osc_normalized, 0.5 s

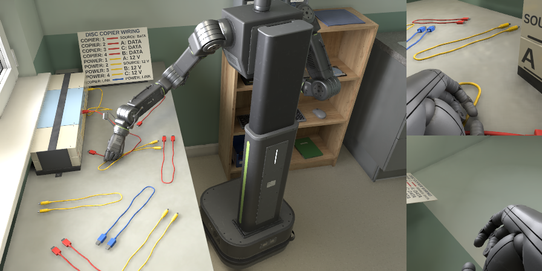R 337 -104 936, 83 27 -49, 37 40 84, 12, tips 14 22 90, 14 57 91, 5 36 62, -8 33 56, -18 33 50. L 74 677 807, 19 50 -85, 94 -34 1, 0, tips 14 -30 90, 15 -49 92, 5 -36 63, -8 -34 56, -18 -33 50. Base. Camera -1084 809 1783, 71 -35 -62, -44 -90 1

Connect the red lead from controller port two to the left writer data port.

[0.002, 0.000, -0.001, 0.000, 0.000, 0.000, 0.69, 0.000, 0.000, 0.000, 0.000, 0.000, 0.000, 0.000, 0.000, 0.000, 0.000, 0.000, 0.000, 0.000, 0.000, 0.000, 0.017, 0.015, 0.147, -0.094, 0.069, -0.285, 0.68, 0.002, 0.021, 0.003, -0.006, -0.028, 0.000, 0.000, 0.000, 0.000, 0.000, 0.000, 0.000, 0.000, 0.000, 0.000, 0.000, 0.000, 0.000]
